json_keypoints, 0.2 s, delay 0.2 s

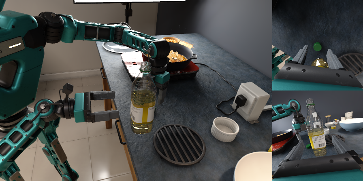R 379 150 1033, 76 65 0, 65 -76 0, 94. L 446 340 969, 0 0 -100, 98 -21 0, 65. Camera 680 -266 1446, -38 73 -57, 87 49 4
{"right": {"points": [288.4, 71.7, 1033.0, 341.9, 193.3, 1032.5, 416.4, 107.1, 1032.5]}, "left": {"points": [446.3, 340.3, 1088.7, 487.3, 331.2, 968.5, 404.4, 349.2, 968.8]}}

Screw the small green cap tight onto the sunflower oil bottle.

{"right": {"points": [288.3, 71.9, 1033.1, 341.8, 193.5, 1032.3, 416.4, 107.3, 1032.2]}, "left": {"points": [446.3, 338.8, 1085.2, 487.2, 329.6, 965.0, 404.3, 347.6, 965.4]}}
